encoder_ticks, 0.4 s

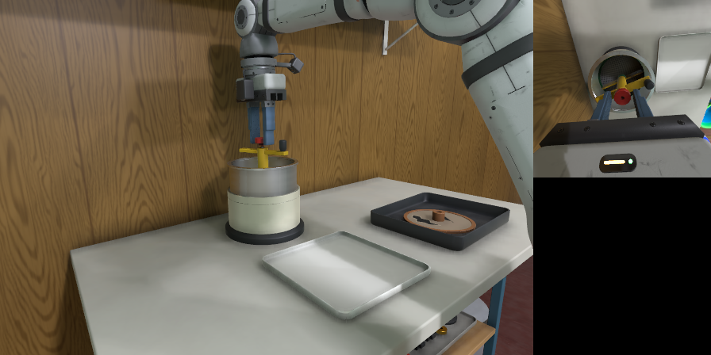R joints 6 21 67 0 93 -84, 601 -52 195, -2 0 -100, -98 20 2, 39. Torso joints 240. Camera 136 413 262, 68 -70 -22, -72 -69 -3
2111,2286,2816,2050,3100,1091,39,240

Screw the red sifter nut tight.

2110,2284,2819,2049,3097,474,39,240
